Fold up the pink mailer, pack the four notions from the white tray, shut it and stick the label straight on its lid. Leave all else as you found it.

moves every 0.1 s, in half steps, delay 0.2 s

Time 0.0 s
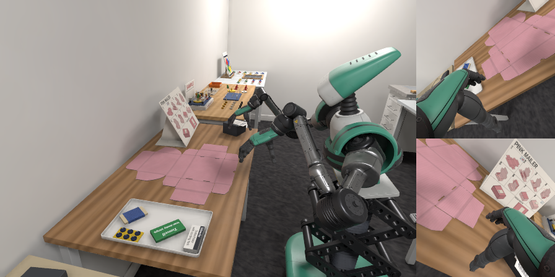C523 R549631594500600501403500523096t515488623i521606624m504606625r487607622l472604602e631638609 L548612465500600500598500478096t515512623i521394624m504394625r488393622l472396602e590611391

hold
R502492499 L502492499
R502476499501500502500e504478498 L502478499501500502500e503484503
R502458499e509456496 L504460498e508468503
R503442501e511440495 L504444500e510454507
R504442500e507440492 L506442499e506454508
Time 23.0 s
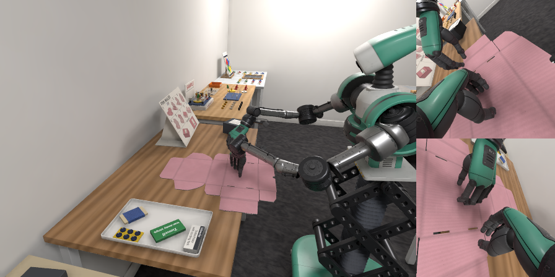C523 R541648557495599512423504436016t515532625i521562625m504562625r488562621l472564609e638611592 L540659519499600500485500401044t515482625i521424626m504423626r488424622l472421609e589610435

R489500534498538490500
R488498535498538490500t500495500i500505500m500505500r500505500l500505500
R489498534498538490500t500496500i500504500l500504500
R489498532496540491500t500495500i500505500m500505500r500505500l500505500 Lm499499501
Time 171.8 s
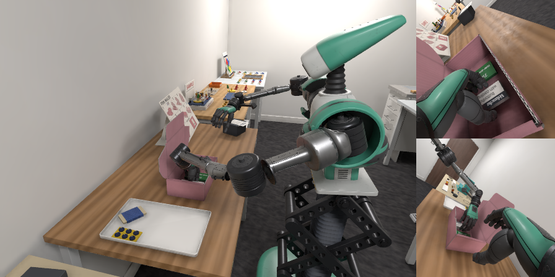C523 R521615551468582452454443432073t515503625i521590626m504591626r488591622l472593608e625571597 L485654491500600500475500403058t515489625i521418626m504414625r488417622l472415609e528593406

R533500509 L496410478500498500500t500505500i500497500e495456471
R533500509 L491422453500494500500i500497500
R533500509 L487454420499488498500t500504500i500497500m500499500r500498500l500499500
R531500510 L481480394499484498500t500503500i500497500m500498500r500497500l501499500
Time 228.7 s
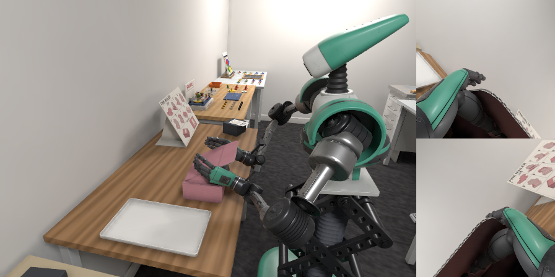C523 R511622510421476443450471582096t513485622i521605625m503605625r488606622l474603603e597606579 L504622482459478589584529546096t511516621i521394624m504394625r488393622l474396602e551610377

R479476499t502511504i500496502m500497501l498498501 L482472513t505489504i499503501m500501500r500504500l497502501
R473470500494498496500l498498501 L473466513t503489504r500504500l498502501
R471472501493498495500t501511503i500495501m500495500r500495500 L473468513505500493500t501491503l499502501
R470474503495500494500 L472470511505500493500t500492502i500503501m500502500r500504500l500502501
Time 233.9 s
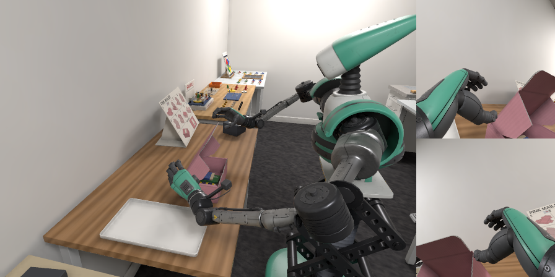C523 R519599537433517427439432540063t515509624i520587626m504586625r487586622l473587609e634577593 L481619452494529596571568484063t515490625i521412626m504413625r488412621l473410609e559586360

R505466487549484514500t500504500i500499500r500497500l500498500 L471516501455532540500i500502500m500502500r500502500
R504468485551486513500t501515499i500494500m500496500 L470520503455534540500t500497500i500501500m500501500r500501500
R504466480551486513500t500503500i500496500r500496500l500497500 L471520505455534540500t500499500i500501500m500502500r500501500l500501500
R503466470553490512500i500499500m500499500 L472522507455532540500t500497500i500502500r500501500
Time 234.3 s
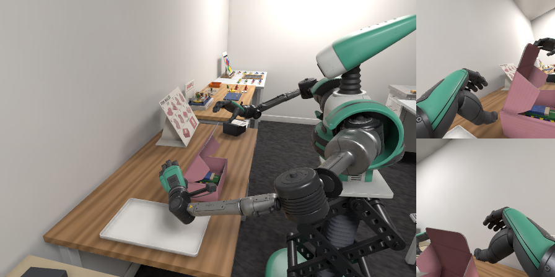C523 R519594535439537430443418506056t515512624i521583626m504582625r487583622l473584609e636574593 L475623451503557582543573448063t515492625i521414626m504414625r488414621l473412609e550581368

R502470463548496512500i500499500m500499500r500498500l500498500 L476522510459530538500t500492500i500505500m500503500
R502480472531498509500 L484514508472520525500t500501500i500501500m500500499
Lt500502500i500499500m500499500
Re502508499 Lm500499500
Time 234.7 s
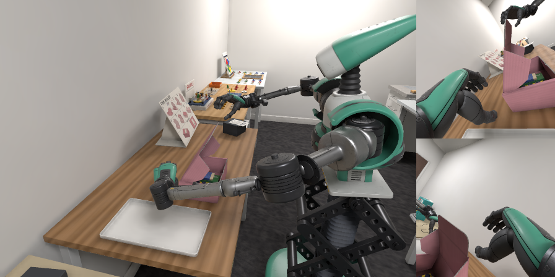C523 R520588530440555442451417473050t515516624i521580626m504580625r487579622l473581609e637570594 L469629452500580560509560421057t515488625i521417626m504416625r488415621l473413609e542577380

hold
Re504516498
hold
Re504518498
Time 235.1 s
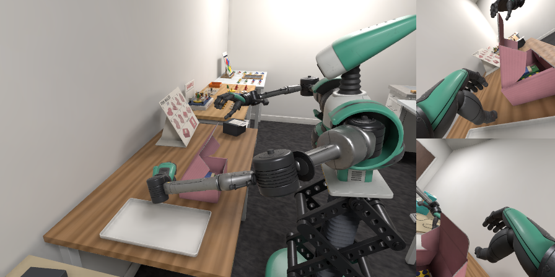C523 R520587529439557445452418468049t515515624i521579626m504579625r487579622l473581609e637571594 L468629452499583556504556417059t515490625i521416626m504416625r488415621l473413609e540577382

hold
Re502514499
Ri500499500m500499500r500499500e502516499 Ll500501500
R497500475504510503500t500503500i500498500r500498500l500498500 L495510507489508510500i500501500m500501500r500501500
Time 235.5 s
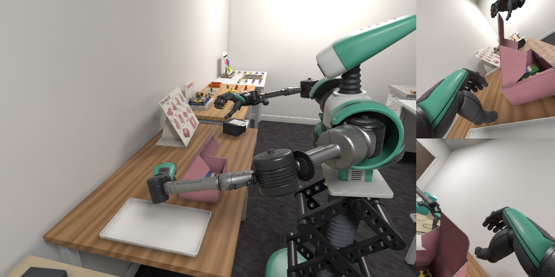C523 R520587529439557445452418468049t515515624i521579626m504579625r487579622l473581609e637574593 L468629452499583556504556417059t515490625i521416626m504416625r488415621l473413609e540577382

R492496439511524508500t500509499i500495499m500498499r500497500l500497500 L484522521472522525500i500500499
R489504405513538509500t500501500i500498500m500499500l500497500e466596481 L483540546466526530500t500497500i500501500r500501500
R486512398507546510500t500508499i500495499m500496499r500497500l500497500e446652453 L487554569472522525500t500492500i500503500m500502500
R483510397499552512500t500499500i500498500m500498500e426682418 L499560589483514515500t500499500i500501500m500501500
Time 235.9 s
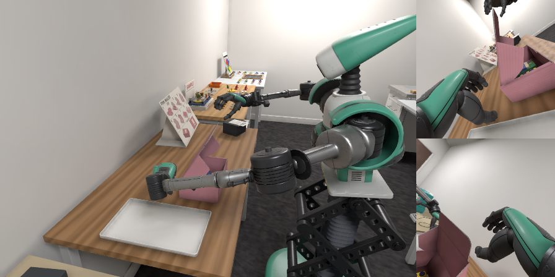C523 R519587522432557454452418469042t515520624i521576625m504577625r487577622l473579609e634584592 L466633454495588546491546412059t515490625i521417625m504417625r488416621l473414609e537576390

R484510394497554513500t500504500i500497500m500499500r500497500l500497500e413682378 L507556601493506508500t500502500
R486510389497552513500t501509499i500495500m500498500e410664344 L515544608m500499500
R485508387497552513500t500499500i500500501m500500501e416636320 L522532612i500499500
R490504411498538510500t500506499i500496499m500497500e441584353 L520518586
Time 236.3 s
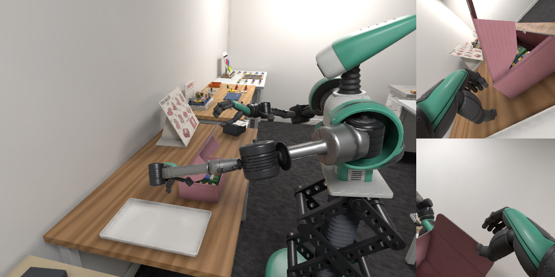C523 R515589504416552482450414487037t515522624i521573625m504575625r487574622l473576609e618619570 L466644472490592537480535409055t515488625i521418625m504418625r488416621l473414609e534581406

R497498453498520505500t499495501i500502500m500498500e471536423 L510506544
hold
R502500499
hold
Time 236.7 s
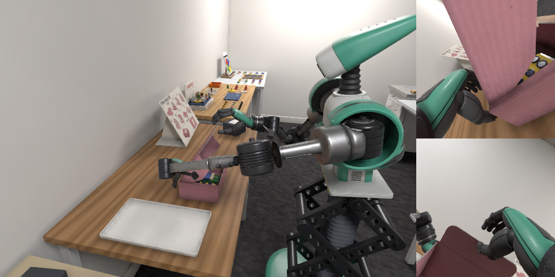C523 R512590491412547501453412500030t515526623i521570625m504573625r487573622l473575609e611630551 L468648486490592537480535409057t515489625i521417625m504417625r488416621l473414609e534583412

R496504497t500501500r500499500l500499500 L502500499
R488516495501504502500t500501500i500499500m500499500 L508500503
R480528490500508504500t500502500i500497500m500498500r500497500l500497500 L515500508
R476536487501510506500t501505499m500499500r500498500 L519500511
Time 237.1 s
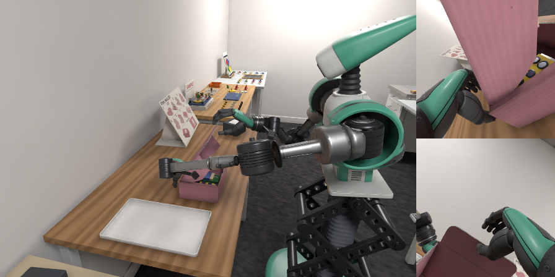C523 R512590491412547501453412501036t515522624i521572625m504572625r487573622l473575609e610630551 L469648487490592538480535409057t515489625i521417625m504417625r488416621l473414609e534583412

R476534487501508506500t500501500m500498500 L519500511
R485520492 L513500505
hold
hold
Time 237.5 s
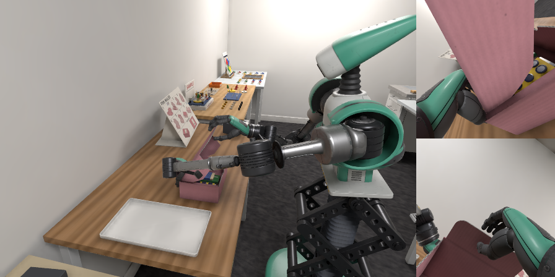C523 R508597489411544506456410503030t515526624i521570625m504571625r487571622l473572609e611633545 L472648488489592538480535409058t515489625i521417625m504417625r488416621l473414609e534581409

Rt500503500i500497500m500497500r500496500l500497500
Rt500504500i500495500m500496500r500495500l500495500
Rt500504500m500496500r500495500
Rt500504500i500495500m500496500r500495500l500495500 Lt500500499
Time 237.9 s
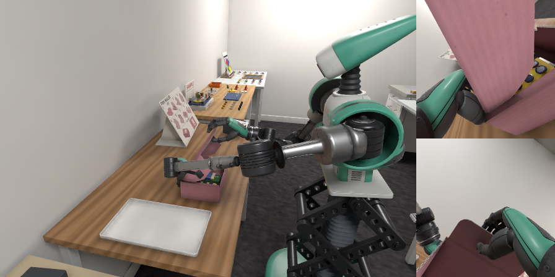C523 R507597489410544507456410503028t515525624i521568625m504568625r487569622l473571609e611633545 L472648489490592538480535409058t515489625i521417625m504417625r488416621l473414609e534581408

Rt500504500i500495500m500496500r500495500l500495500
Rt500504500i500495500m500496500r500495500l500495500
Rt500504500i500495500m500495500r500495500l500495500
Rt500504500i500495500m500495500r500495500l500495500
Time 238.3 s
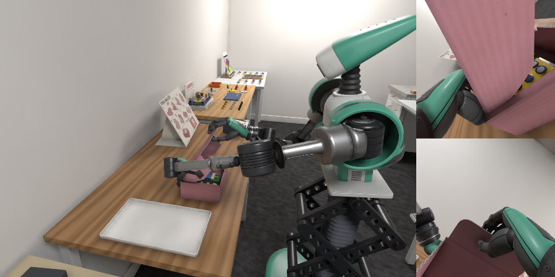C523 R507597489410544507456410503017t515530624i521562625m504563625r487562622l473564609e611633545 L472648489490592538480535409057t515489624i521417625m504417625r488416621l473414609e534581408

Rt500504500i500495500m500495500r500495500l500495500
Rt500505500i500495500m500495500r500495500l500495500 Lt501500501
Rt500499500i500494500m500495500r500495500l500495500
Ri500499500m500495500r500495500l500495500 Li500499501
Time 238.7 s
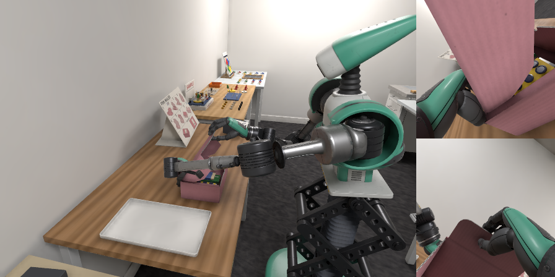C523 R507597489410544507456410503008t515534625i521556626m504557625r487556622l473558609e611633545 L472648489490592538480535409057t515489624i521417625m504417625r488416621l473414609e534581408

Rt500502499i500498499m500498500
R500502500t501518495i499492497m500498499r500496500l500496500
Rt503529489i499486494m500496497l500499499 Li500501500
Rt504536483i498482492m500494496l501497499 Lt500499500i500498500
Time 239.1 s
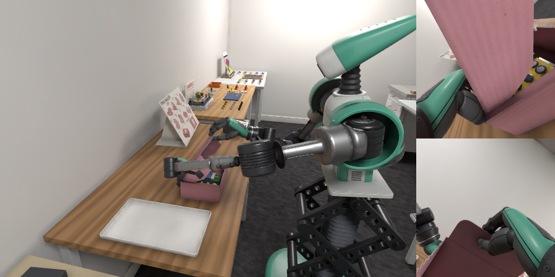C523 R507597489410544507456410503005t515533625i521554626m504552625r487551622l472554609e611633545 L472648489490592538480535409058t515489625i521416626m504417625r488416621l473414609e534581408

Rt504533484r501494497l502496499 Lt500494500i500500499m500502500
Rm501495497l501497499 Lt500489499i500503499m500503499
Rr501494497 Lt501489499i500505500
Rt501533484i492484492r501495498 Lt501495499i500504500m500501500
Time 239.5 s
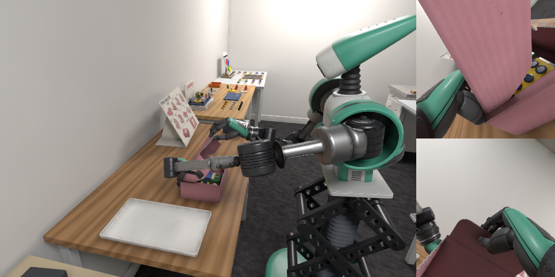C523 R507598489411544507456410503000t518537624i527551625m504550623r487549622l474552609e611633545 L472648489490592538480535409055t515487625i521416626m504418625r488416621l473414609e534581408

Rm500496498 Lt500501500
Lt500506501m500501501r500504500l500502500
R501500502501502506500 Lt500512501i500497500m500498500r500501500l499500500
R507508501502502521500 Lt500512500
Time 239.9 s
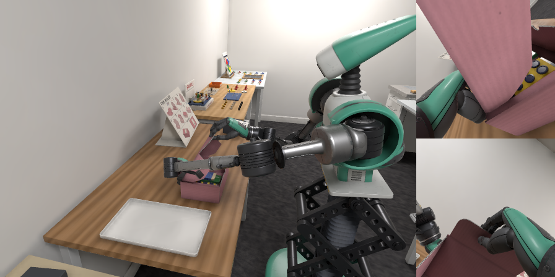C523 R507598489411544507456410503000t517538624i524552625m505551623r487548622l473552609e611633545 L473648489490592538480535409045t515480624i521420625m504419625r488416621l473414609e534581408

R515516499501502533500 Lt500510500i500497500r500498500l500499500
R519522497501500539500i497482492l502497499e529504510
R516524497501500539500
R514528497503500538500 Lt501500500
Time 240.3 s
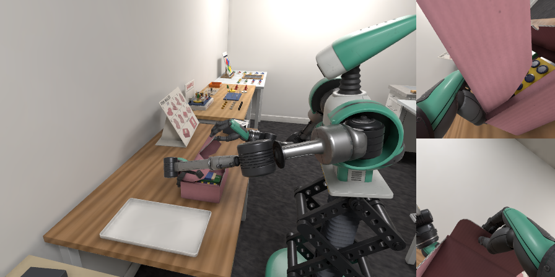C523 R509599489405531508469405503000t516538624i522552625m504551624r487549622l472553609e616634546 L472648489490592537480535409061t514493624i521418625m504418625r488417621l472414609e534581408

R516532497502500537500 L498500501500500500500t501499500
R519536497502500535500 Lt501498500
R519540497500500531500t502531484i499483492r502493496l503496498 Lt501497500
R516542497499498525500 Lt501497500
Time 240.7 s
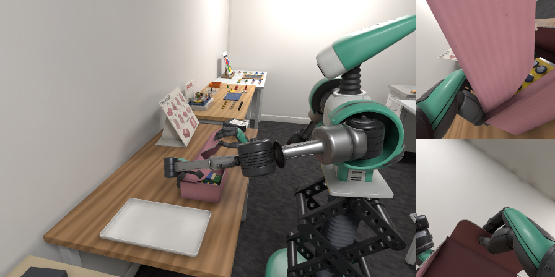C523 R512603488401506508494400499000t516538624i521552625m504551624r487550623l473554609e617633548 L472648489490592537480535409061t514494624i521417625m504417625r488417621l473415609e534581409

R512542497499498516500 Lt501497500
R508544498498500510500t503530485i501485493r502491495l502497499 Lt501497500
R504546500497500504500
R500548500497500495500 Lt502498500
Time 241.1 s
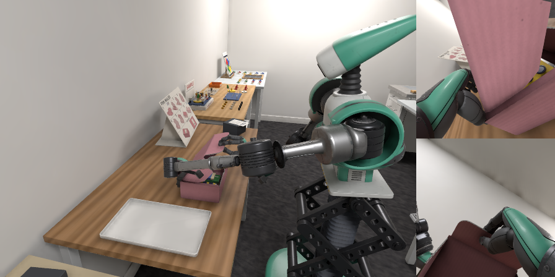C523 R516610487401491508509400498000t515539623i518551625m504552624r487551623l473554609e616633548 L472648489490592537480535409059t515491624i521417625m504417625r488417621l473415609e534581409

R496544502497500488500t502518493i502490496m500496498r501494497l500499500
R496536502497504486500t500503499i501499500m500499500r500499500l499501500 Lt502498500i501500500
R494528501497506488500t500500499i500502500m500501500r500501500l499503500
R493524499497506488500t500500499i499502500m500502500r500502500l500504500
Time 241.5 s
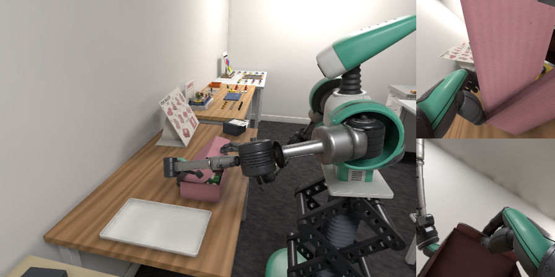C523 R518617487401494509506400499000t514538624i518551624m504552624r487551622l474552609e618634547 L472648489490592537480535409057t515489624i520417625m504417625r488417621l473415609e534581409

R493524499498506487500t501502499i499500500m500499500r501500500l500502500
R496522500498506487500t501502500i499500500m500499500l500502500 Lt501500500
R494522501497506486500t501497500i500507500m500504500r500503499l500507501 L503500501i502499500
R492524502496502482500t501494499i500511499m500509499r500510499l500509501
